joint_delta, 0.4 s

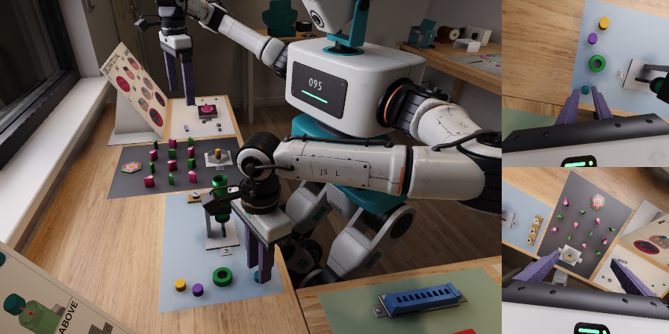R joints 130 57 -102 103 -64 106 -133, 401 -291 217, 0 0 -100, 0 -100 0, 128. L joints 105 49 -105 103 99 -84 52, 459 239 32, 0 0 -100, 0 -100 0, 32. Torso joints 223. Base. Camera 682 596 541, -42 -73 -54, -86 51 -1

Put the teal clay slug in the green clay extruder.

L487500497502489511502486 B500500500
